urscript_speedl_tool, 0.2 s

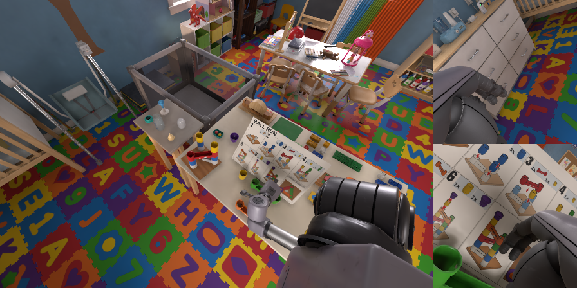R 258 828 257, 21 95 21, 66 -30 69, 56, tips 15 11 125, 24 82 125, 5 82 125, -11 40 66, -27 38 59. L -321 762 -290, -7 100 5, 98 6 17, 96, tips 15 12 123, 26 -105 124, 5 -106 125, -16 -106 122, -40 -102 103. Base. Head -56 58. Camera 924, 0 84 54, 100 0 0

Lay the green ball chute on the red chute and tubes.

speedl(in_tool([-0.002, -0.003, 0.007, 0.00, 0.00, 0.00]), a=5) # right
rq_move(105) # right
set_thumb([0.000, 0.000, 0.000]) # right
set_index([0.000, 0.000, 0.000]) # right
set_middle([0.000, 0.000, 0.000]) # right
set_ring([0.000, 0.000, 0.000]) # right
set_little([0.000, 0.000, 0.000]) # right
speedl(in_tool([0.000, 0.000, 0.000, 0.00, 0.00, 0.00]), a=5) # left
rq_move(0) # left
set_thumb([0.000, 0.000, 0.000]) # left
set_index([0.000, 0.000, 0.000]) # left
set_middle([0.000, 0.000, 0.000]) # left
set_ring([0.000, 0.000, 0.000]) # left
set_little([0.000, 0.000, 0.000]) # left
set_base([0.000, 0.000, 0.00])
set_head([0.00, 0.00])
